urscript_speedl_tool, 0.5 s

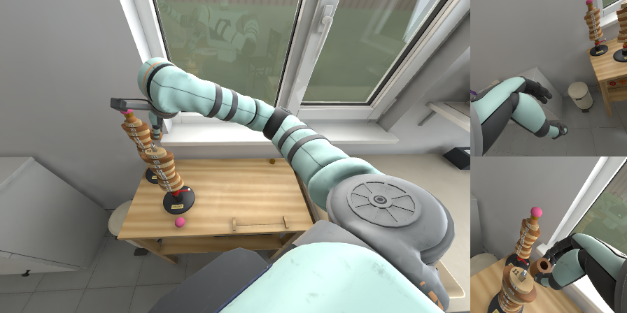R -215 291 353, -32 94 -10, -31 0 95, 20, tips 12 20 104, 17 54 105, 3 51 105. L -527 275 -182, 17 98 11, 54 0 -84, 51, tips 12 -7 104, 18 -71 105, 3 -71 105. Base. Head -33 45. Camera 682, 2 74 67, 100 -3 0

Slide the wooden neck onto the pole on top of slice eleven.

speedl(in_tool([0.033, -0.012, 0.022, -0.08, -0.29, -0.01]), a=5) # right
rq_move(241) # right
set_thumb([0.000, 0.000, 0.000]) # right
set_index([0.000, 0.000, 0.000]) # right
set_middle([0.000, 0.000, 0.000]) # right
speedl(in_tool([-0.001, 0.000, 0.000, 0.00, 0.00, 0.00]), a=5) # left
rq_move(93) # left
set_thumb([0.000, 0.000, 0.000]) # left
set_index([0.000, 0.000, 0.000]) # left
set_middle([0.000, 0.000, 0.000]) # left
set_base([0.000, 0.000, 0.000])
set_head([0.00, 0.00])
